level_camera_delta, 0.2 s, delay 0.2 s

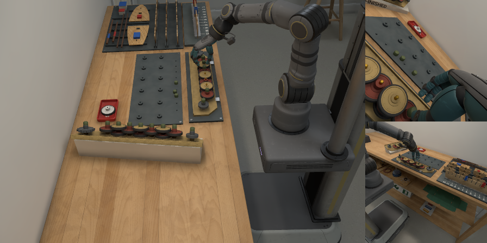R 49 775 1169, 0 100 0, -100 0 -3, 24, tips 12 21 105, 21 57 105, 5 58 106. Base. Camera 1673, -2 68 73, 100 4 0

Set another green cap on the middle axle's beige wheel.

R422522473500500500501t500500500i500500500m500500500 B500500500
